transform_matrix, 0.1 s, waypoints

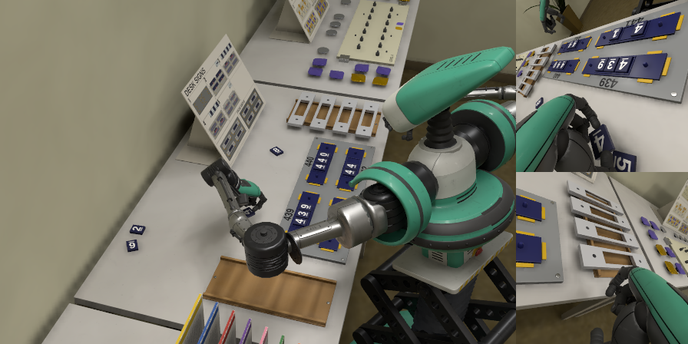R 422 -353 822, -1 1 -100, 99 -14 -1, 30, tips 16 16 107, 16 78 107, 6 44 74, -10 40 66, -21 39 60. L 477 280 822, 8 3 -100, 13 99 4, 21, tips 17 -22 107, 17 -70 107, 6 -45 62, -10 -42 56, -22 -42 51. Base. Camera -510 1179 2023, 57 -54 -62, -69 -73 0
right matrix: 0.139 0.990 -0.014 0.422 0.990 -0.138 0.006 -0.353 0.004 -0.014 -1.000 0.822; gripper: 0.030; thumb: 0.016 0.016 0.107; index: 0.016 0.078 0.107; middle: 0.006 0.044 0.074; ring: -0.010 0.040 0.066; little: -0.021 0.039 0.060
left matrix: -0.988 0.131 0.076 0.477 0.134 0.990 0.031 0.280 -0.072 0.041 -0.997 0.822; gripper: 0.021; thumb: 0.017 -0.022 0.107; index: 0.017 -0.070 0.107; middle: 0.006 -0.045 0.062; ring: -0.010 -0.042 0.056; little: -0.022 -0.042 0.051
base: 0.000 0.000 0.000

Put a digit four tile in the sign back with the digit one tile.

right matrix: 0.254 0.967 -0.014 0.421 0.967 -0.254 -0.002 -0.394 -0.005 -0.013 -1.000 0.822; thumb: 0.016 0.016 0.106; ring: -0.010 0.040 0.065
left matrix: -0.873 0.478 0.098 0.408 0.480 0.877 -0.002 0.206 -0.087 0.045 -0.995 0.823; gripper: 0.006; thumb: 0.018 -0.029 0.104; index: 0.018 -0.062 0.104; ring: -0.010 -0.042 0.057
